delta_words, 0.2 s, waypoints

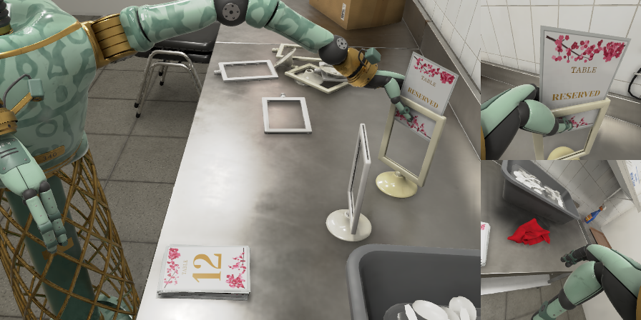R -253 424 430, 0 100 0, 65 0 -76, 81, tips 13 -10 103, 18 89 104, 3 90 105. L 336 490 789, 43 68 -59, -79 -3 -61, 0, tips 12 -35 105, 18 -45 105, 4 -46 105. Camera 663, 0 61 79, 100 0 0

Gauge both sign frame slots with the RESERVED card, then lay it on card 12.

R away 1 tipaway 0 L right 1 up 1 near 2 tipaway 3 cw 2 tipleft 4t500497499i500502500m500502500
